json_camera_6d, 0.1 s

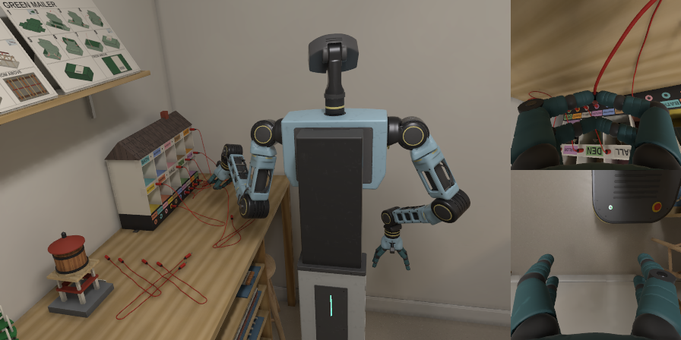R 562 387 1696, 9 93 36, -96 -2 28, 112, tips 19 -66 131, 19 66 131, -19 66 131, -19 -66 131. L -168 74 1845, -34 68 65, -66 33 -68, 2, tips 19 8 109, 19 -10 109, -19 -5 107, -19 5 107. Base. Camera 1681, -8 -93 -36
{"right": {"position": [0.562, 0.387, 1.696], "rotation": [-0.266, 0.370, -0.890, -0.960, -0.020, 0.279], "gripper": 0.112, "thumb": [0.019, -0.066, 0.131], "index": [0.019, 0.066, 0.131], "middle": [-0.019, 0.066, 0.131], "ring": [-0.019, -0.066, 0.131]}, "left": {"position": [-0.168, 0.074, 1.845], "rotation": [0.675, 0.658, -0.334, -0.656, 0.327, -0.680], "gripper": 0.002, "thumb": [0.019, 0.008, 0.109], "index": [0.019, -0.010, 0.109], "middle": [-0.019, -0.005, 0.107], "ring": [-0.019, 0.005, 0.107]}, "base": [0.000, 0.000, 0.000]}

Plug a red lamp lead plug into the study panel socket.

{"right": {"position": [0.562, 0.387, 1.696], "rotation": [-0.266, 0.371, -0.890, -0.960, -0.021, 0.279], "gripper": 0.112, "thumb": [0.019, -0.066, 0.131], "index": [0.019, 0.066, 0.131], "middle": [-0.019, 0.066, 0.131], "ring": [-0.019, -0.066, 0.131]}, "left": {"position": [-0.174, 0.065, 1.844], "rotation": [0.681, 0.715, -0.159, -0.542, 0.346, -0.766], "gripper": 0.000, "thumb": [0.019, 0.000, 0.103], "index": [0.019, 0.002, 0.100], "middle": [-0.019, 0.003, 0.102], "ring": [-0.019, -0.002, 0.101]}, "base": [0.000, 0.000, 0.000]}
